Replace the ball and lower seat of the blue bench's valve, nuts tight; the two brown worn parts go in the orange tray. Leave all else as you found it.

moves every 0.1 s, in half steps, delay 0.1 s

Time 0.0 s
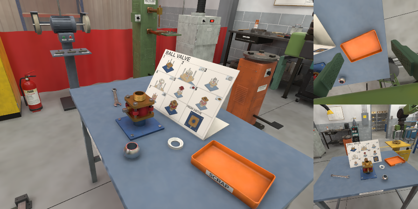C529 R591549354500600500554500416104e507456281

hold
R500496500
R500484500e500484500
R500474500e500472500
R500474500e500472500
R500490500
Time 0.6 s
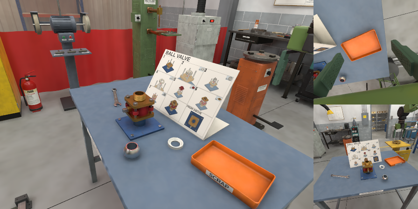C529 R591544354500600500554500416104e507451281

hold
hold
hold
B500500501
B500499508
B500496520
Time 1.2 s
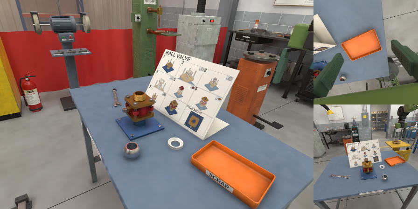C529 R591544355500600500554500416104e507451281

B500494536
B500492549
B499490560
B498488568
B498487573
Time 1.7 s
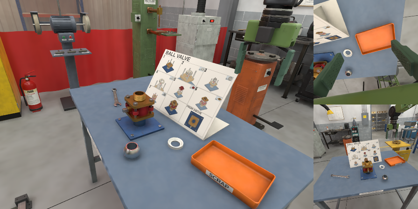C529 R564544380500600500568500426104e491451295

B498487574
B497488571
B496490565
B496492557
B497493546
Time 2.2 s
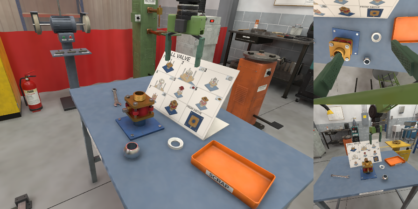C529 R513544409500600500584500446104e465451308

B498495533
B498497518
hold
hold
hold
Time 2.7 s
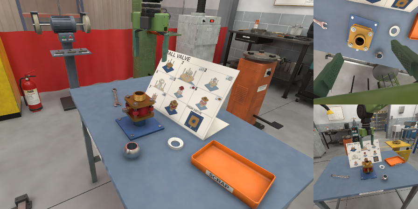C529 R495544415500600500588500453104e458451309

hold
hold
hold
R485504492500490500500
R470510483500478500500
R459526479500470500500
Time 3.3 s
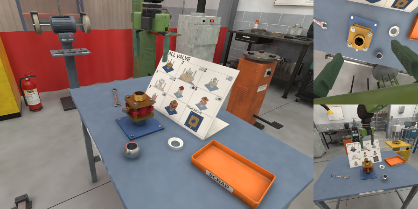C529 R493545414500600500591500458104e456449308

R458548478500468500500
R465572483500474500500
R477578488500484500500
R491566495500492500500
R497542497
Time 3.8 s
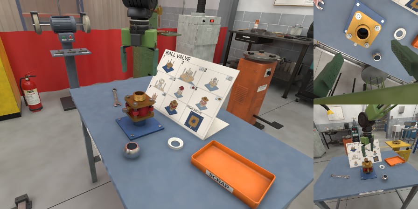C529 R485561409500600500598500479104e453450309

R499518498
hold
hold
hold
R499500496500500500460
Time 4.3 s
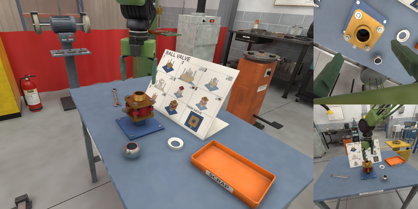C529 R484564409500600500598500479104e453450310

R496500493500500500460
R495498488500500500460
R496500485500502500460
R495502481500502500460
R493506482500502500464
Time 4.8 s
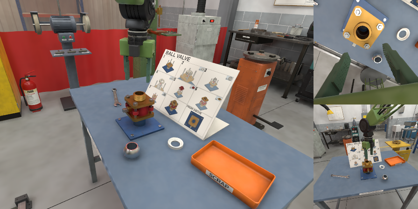C529 R484564406500600500598500478054e453448307

R493516482
R494530484
R495544488
R495556491
R498564494
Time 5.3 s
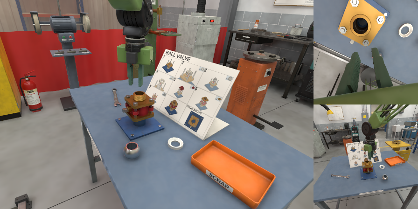C529 R482572402500600500597500478025e453449308

R500566497
R501556502
R500544500
R499530498
R500520500
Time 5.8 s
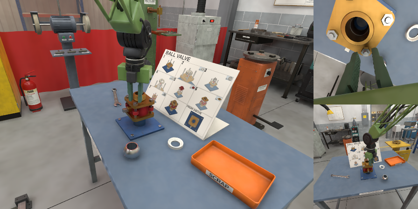C529 R482587401500600500597500478025e454454313

R500510500
hold
hold
hold
R497500513498500501496
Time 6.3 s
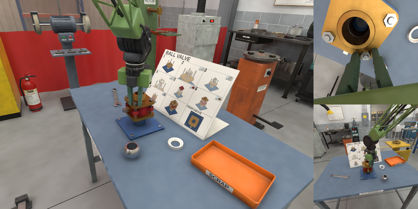C529 R482588401500600500597500478025e454454314

R498500523
R507502518500500500500
R513500503
R508500475
R495498457
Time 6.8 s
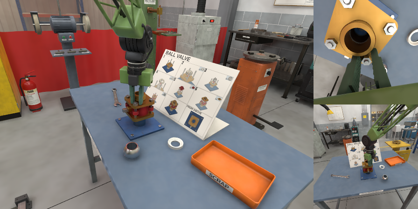C529 R483588403500600500597500478022e455455315

R486498465
R484498490
R494500524
R506500542
R514502535
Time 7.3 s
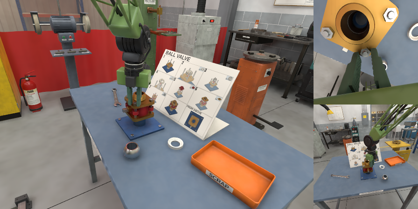C529 R482588403500600500597500477021e454455315

R516502510
R504502489
R493500480
R494498484
R498500494
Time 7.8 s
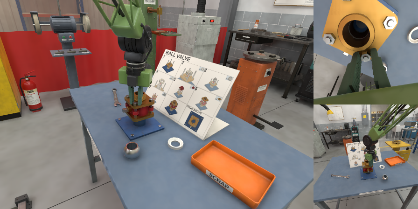C529 R482588402500600500597500478021e455455314

hold
hold
R497500515
R496500527
R505500519
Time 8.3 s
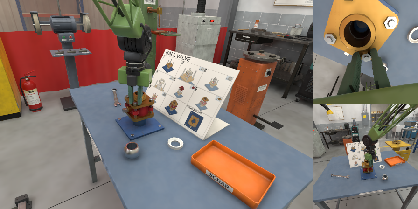C529 R482588404500600500597500478022e455456315

R514500498
R506500466
R491500445
R484498456
R483500488
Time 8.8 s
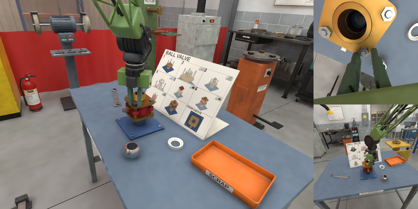C529 R481588397500600501597500478021e454452311

R494500531
R509500555
R519502544
R516500510
R507498468
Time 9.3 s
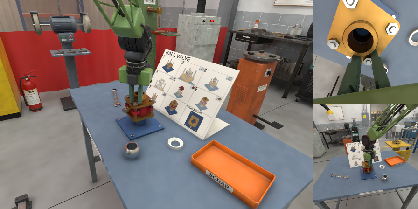C529 R483588405500600500597500478022e455456316

R491498445
R483498454
R483498488
R491502533
R511500556
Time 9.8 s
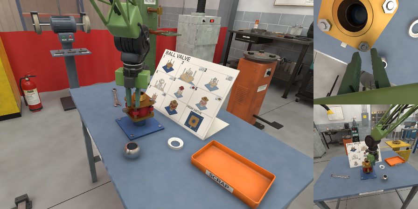C529 R481588399500600500597500477023e454453313

R520502546
R516500510
R506498466
R491498445
R484498456
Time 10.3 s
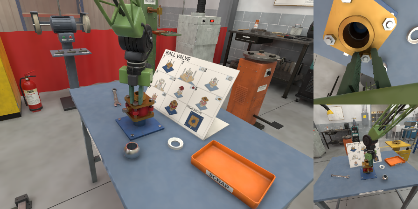C529 R482588399500600500597500478021e455453312

R484500490
R491502533
R509500555
R519500544
R516500510
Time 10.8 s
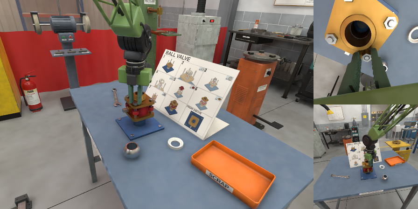C529 R482588405500600500597500478021e455456316

R506498466
R491500445
R484500456
R482498491
R491500533
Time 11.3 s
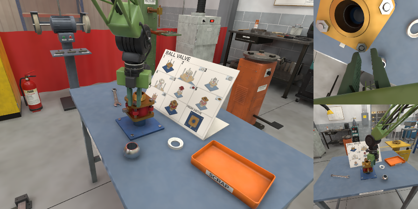C529 R481587397500600500597500478021e454452311

R509500555
R519502544
R516502510
R507498468
R491498445
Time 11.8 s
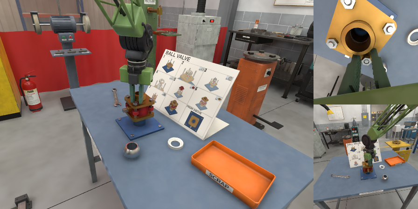C529 R483587403500600500597500478022e455455314

R483498454
R482498491
R493502535
R509502555
R519502544
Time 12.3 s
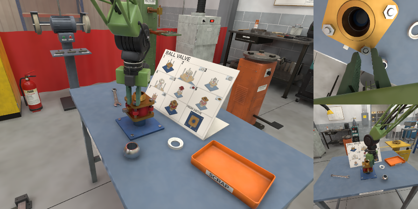C529 R482587402500600499597500477021e454455314

R517500514
R507498486
R489500478
R490500482
hold
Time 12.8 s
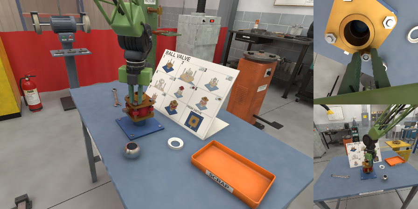C529 R482587401500600500597500478021e454454314

R500500500
hold
hold
hold
R497500515
R499500527
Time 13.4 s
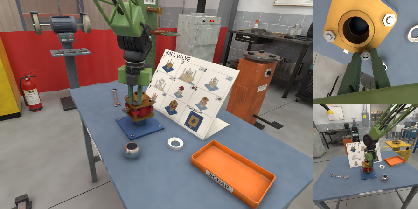C529 R482587402500600500597500478021e454455314

R508502519
R513502500
R506500466
R492500444
R484498456
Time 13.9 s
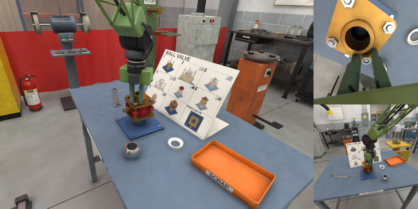C529 R482587401500600500597500478021e454453312

R483500488
R494502531
R509502555
R519502544
R516502510
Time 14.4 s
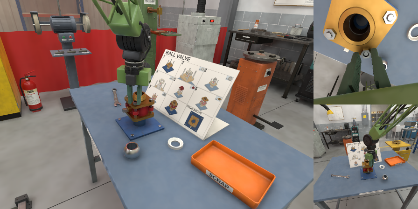C529 R482587404500600500597500477021e455456315

R507498468
R491500445
R483500454
R481498487
R494502518
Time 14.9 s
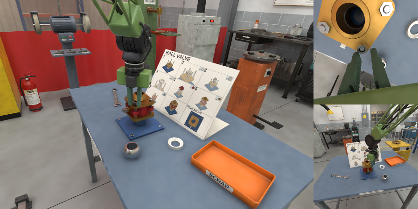C529 R481587397500600501597500478021e454451311

R512500529
R513502525
hold
hold
hold
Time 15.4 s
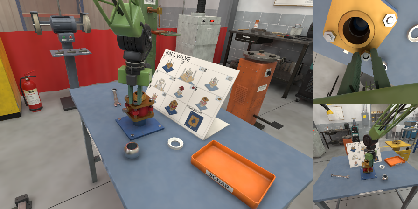C529 R482587401500600500597500478021e454454314

R500500500500514500500
R500498500500526500492
R500500500500520500500
R500500500
hold
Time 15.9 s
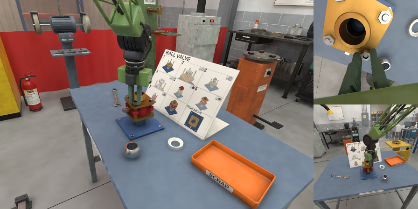C529 R482587401500600500594500466017e454454314

R500500500500506500500
R500500500500530500500
R500500500500558500500
R500500500500572500500
R500500500500564500500
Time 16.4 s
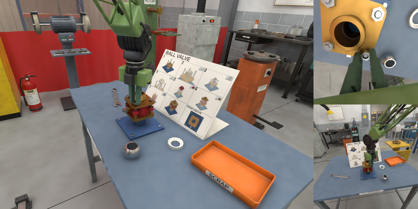C529 R482587401500600500580500440016e454454314

R500500500500510500500
R500500500500452500500
R500500500500424500500
R500500500500420500500
R500500500500418500500
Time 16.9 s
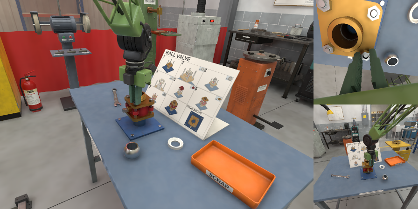C529 R482587401500600500590500457016e454454314

R500500500500418500500
R500500500500420500500
R500500500500420500500
R500500500500418500500
R500500500500418500500
